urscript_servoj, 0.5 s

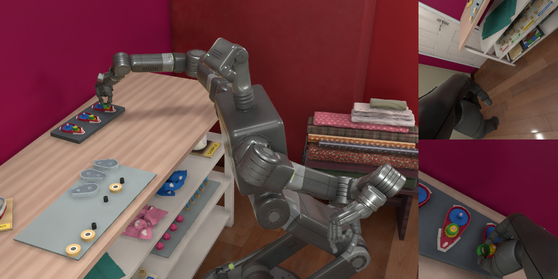R joints 108 81 -94 87 62 -72 54, 509 -600 892, 0 1 -100, 70 -71 -1, 9, tips 15 29 124, 15 63 126, 7 45 67, -10 41 59, -22 41 54. L joints -51 -6 130 118 118 -110 -85, -121 463 921, 11 40 -91, -97 26 0, 12, tips 15 -27 124, 16 -65 126, 7 -44 74, -10 -40 66, -21 -39 59. Torso joints 182. Base. Camera 401 1533 1941, -13 -85 -51, -99 16 -1
servoj([1.8833, 1.4175, -1.6356, 1.5097, 1.0848, -1.2551, 0.9436]) # right
rq_move(230) # right
set_thumb([0.015, 0.029, 0.124]) # right
set_index([0.015, 0.063, 0.126]) # right
set_middle([0.007, 0.045, 0.067]) # right
set_ring([-0.010, 0.041, 0.059]) # right
set_little([-0.022, 0.041, 0.054]) # right
servoj([-0.8918, -0.1114, 2.2639, 2.0510, 2.0640, -1.9229, -1.4755]) # left
rq_move(223) # left
set_thumb([0.015, -0.027, 0.124]) # left
set_index([0.016, -0.065, 0.126]) # left
set_middle([0.007, -0.044, 0.074]) # left
set_ring([-0.010, -0.040, 0.066]) # left
set_little([-0.021, -0.039, 0.059]) # left
set_torso([0.182])
set_base([0.000, 0.000, 0.0000])

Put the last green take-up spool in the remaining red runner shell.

servoj([1.8762, 1.4147, -1.6460, 1.3635, 1.1086, -1.1846, 0.8517]) # right
rq_move(255) # right
set_thumb([0.015, 0.035, 0.123]) # right
set_index([0.016, 0.057, 0.124]) # right
set_little([-0.021, 0.040, 0.054]) # right
servoj([-0.8925, -0.1105, 2.2638, 2.0495, 2.0641, -1.9229, -1.4754]) # left
set_thumb([0.015, -0.028, 0.124]) # left
set_middle([0.007, -0.044, 0.073]) # left
set_base([0.000, 0.000, -0.0002])
